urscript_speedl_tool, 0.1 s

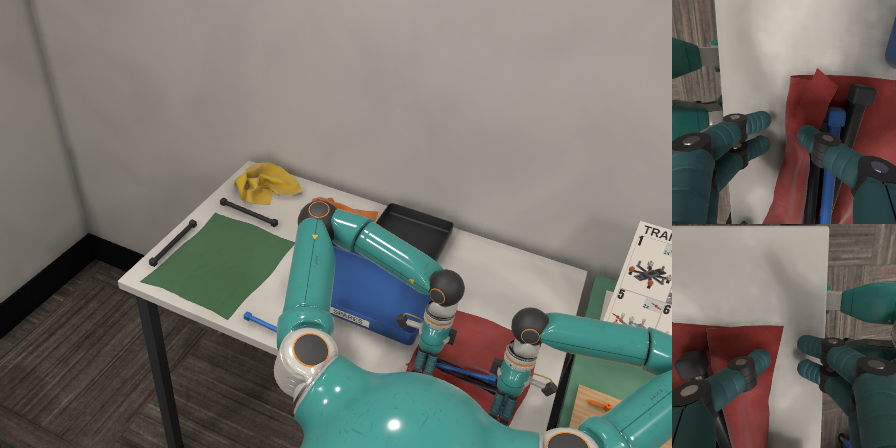R 393 1141 777, -9 98 -19, -43 -21 -88, 22, tips 0 -20 145, 12 19 147, -12 19 147. L 249 1120 874, -4 100 -7, 42 8 91, 22, tips 0 20 145, 12 -19 147, -12 -19 147. Base. Camera 1163, 3 64 77, 100 -5 0

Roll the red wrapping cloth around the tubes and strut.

speedl(in_tool([0.002, 0.028, 0.005, -0.10, 0.00, 0.00]), a=5) # right
rq_move(210) # right
set_thumb([0.000, 0.000, 0.000]) # right
set_index([0.000, 0.000, 0.000]) # right
set_middle([0.000, 0.000, 0.000]) # right
speedl(in_tool([0.000, 0.000, 0.000, 0.00, 0.00, 0.00]), a=5) # left
rq_move(211) # left
set_thumb([0.000, 0.000, 0.000]) # left
set_index([0.000, 0.000, 0.000]) # left
set_middle([0.000, 0.000, 0.000]) # left
set_base([0.000, 0.000, 0.00])
